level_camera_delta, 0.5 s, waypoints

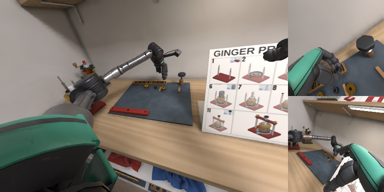R 191 93 99, -48 77 42, -13 -54 83, 96, tips 15 -12 123, 21 106 124, 4 106 125, -13 107 122, -28 104 102. L 87 292 596, 1 100 0, -31 1 -95, 10, tips 16 -36 123, 24 -62 125, 6 -61 124, -10 -40 58, -21 -40 53. Base. Head 46 26. Camera 366, -10 57 81, 99 17 0

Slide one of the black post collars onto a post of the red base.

R500500500 L393447463499500501490t501484494i498509497m499507497r499498497l500498498 B500500500 E499500
